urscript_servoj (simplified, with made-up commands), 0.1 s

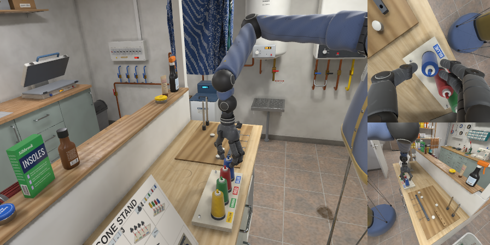R joints 96 41 -119 125 -67 -10 26, 573 -195 986, -1 0 -100, -82 58 1, 52, tips 0 -38 177, 15 36 178, -15 37 178. Torso joints 886. Base. Camera 376 784 1600, 35 -85 -39, -94 -35 -7
servoj([1.6751, 0.7113, -2.0782, 2.1779, -1.1643, -0.1767, 0.4544])
rq_move(167)
set_thumb([0.000, -0.038, 0.177])
set_index([0.015, 0.036, 0.178])
set_middle([-0.015, 0.037, 0.178])
set_torso([0.886])
set_base([0.000, 0.000, 0.0000])

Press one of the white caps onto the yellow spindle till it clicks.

servoj([1.7152, 0.7208, -2.0532, 2.2038, -1.1972, -0.1332, 0.4761])
rq_move(168)
set_thumb([0.000, -0.039, 0.177])
set_base([0.000, 0.000, 0.0001])
